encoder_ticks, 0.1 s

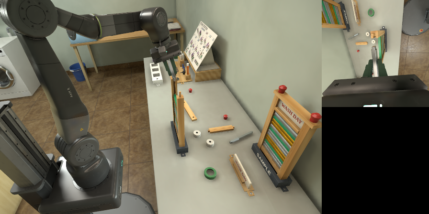R joints -41 13 85 -7 69 -46, 456 226 434, 24 5 -97, -97 1 -24, 14. Torso joints 532. Base. Camera 357 -487 814, 4 78 -62, 99 -12 -9
1579,2194,3018,1964,2838,1520,14,532,0,0,2048

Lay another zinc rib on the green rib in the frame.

1615,2204,3043,1966,2800,1488,0,532,0,0,2048
